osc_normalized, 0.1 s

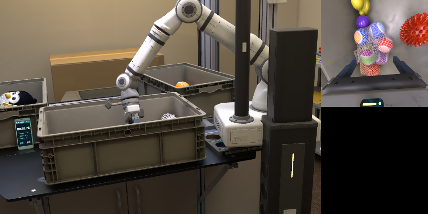R -16 547 97, -44 -12 -89, 86 20 -46, 110. Base. Camera -1403 472 626, 96 -2 -28, -3 -100 -5

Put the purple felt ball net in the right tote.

[-0.024, -0.003, -0.052, 0.000, 0.000, 0.000, -1.00, 0.000, 0.000, 0.000]
